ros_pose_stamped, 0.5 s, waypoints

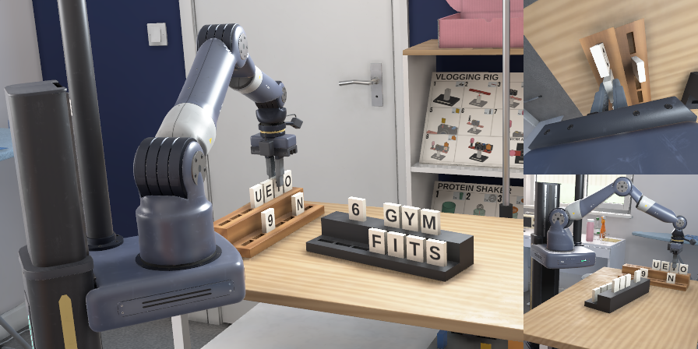R 447 481 904, 0 0 -100, 61 -79 0, 11. Base. Camera -296 -1511 1472, 32 91 -25, 93 -35 -7
pose: {position: {x: 0.4467, y: 0.4811, z: 0.9039}, orientation: {x: 0.947, y: 0.322, z: 0.002, w: 0.000}}
gripper: {position: 0.0110}
base: {forward: 0.0000, left: 0.0000, turn_left: 0.000}

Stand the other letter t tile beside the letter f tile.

pose: {position: {x: 0.4482, y: 0.4732, z: 0.9787}, orientation: {x: 0.953, y: 0.303, z: 0.000, w: 0.000}}
gripper: {position: 0.0001}
base: {forward: 0.0000, left: 0.0002, turn_left: 0.000}
